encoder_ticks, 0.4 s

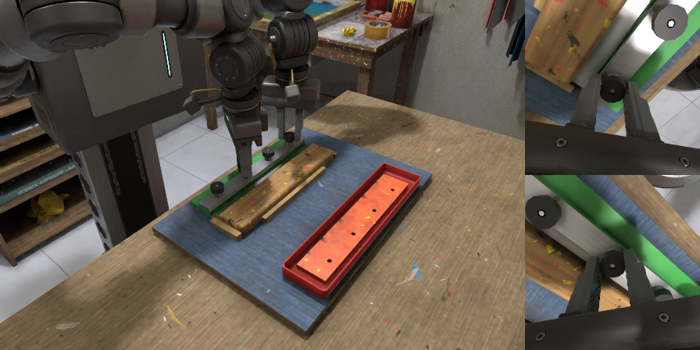R joints 117 -8 -100 103 -70 22 140, 404 59 63, 0 0 -100, -89 46 0, 24. L joints 122 32 -108 138 -70 17 -43, 381 207 63, 0 0 -100, -84 -54 0, 24. Torso joints 558. Camera 904 -340 507, -60 54 -59, 67 74 -2
3374,1957,905,3218,1252,2301,3640,24,3436,2413,814,3617,1257,2246,1559,24,558

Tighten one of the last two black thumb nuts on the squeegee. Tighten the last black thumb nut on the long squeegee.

3399,1954,875,3226,1296,2314,3372,34,3434,2413,814,3618,1257,2244,1842,39,559
